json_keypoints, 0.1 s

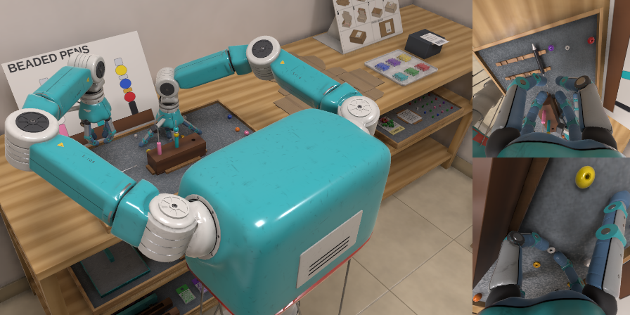R 553 -61 18, 0 -1 -100, 95 -31 0, 15, tips 0 -14 111, 95 0 110, 0 15 111, -96 0 109. L 537 173 149, -1 -1 -100, 89 45 -1, 24, tips 0 19 123, 18 0 123, 0 -18 123, -18 0 123. Base. Camera -418 564 930, 56 -52 -65, -65 -76 6
{"right": {"points": [552.8, -60.5, 137.9, 535.8, -55.8, 17.9, 569.4, -66.6, 17.9], "thumb": [0.0, -13.8, 110.8], "index": [94.8, 0.0, 109.9], "middle": [0.0, 15.0, 110.7], "ring": [-95.9, 0.0, 108.9]}, "left": {"points": [538.2, 174.5, 269.2, 556.9, 182.8, 149.0, 518.0, 163.2, 149.5], "thumb": [0.0, 18.6, 123.0], "index": [18.2, 0.0, 123.0], "middle": [0.0, -18.4, 122.8], "ring": [-18.2, 0.0, 123.1]}, "base": [0.0, 0.0, 0.000]}

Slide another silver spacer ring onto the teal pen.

{"right": {"points": [552.8, -60.5, 137.9, 539.3, -56.9, 17.9, 566.1, -65.5, 17.9], "thumb": [0.0, -9.7, 110.8], "index": [96.5, 0.0, 108.2], "middle": [0.0, 11.0, 110.7], "ring": [-96.7, 0.0, 108.5]}, "left": {"index": [18.6, 0.0, 122.6], "middle": [0.0, -18.5, 122.7], "ring": [-18.5, 0.0, 122.6]}, "base": [-0.2, 0.0, 0.000]}
